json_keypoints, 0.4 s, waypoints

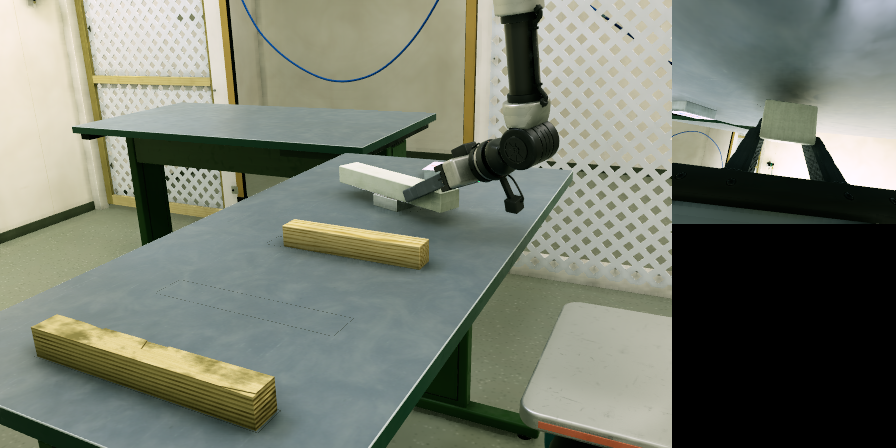R 561 -223 786, 81 -36 -47, 41 91 0, 51. Camera 122 899 1138, 46 -82 -32, -88 -48 -4
{"arm": {"points": [464.4, -179.3, 842.3, 546.6, -255.2, 786.3, 575.8, -190.6, 786.4]}}

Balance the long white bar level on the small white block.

{"arm": {"points": [464.9, -179.4, 842.3, 538.7, -273.0, 785.6, 583.8, -172.8, 785.4]}}
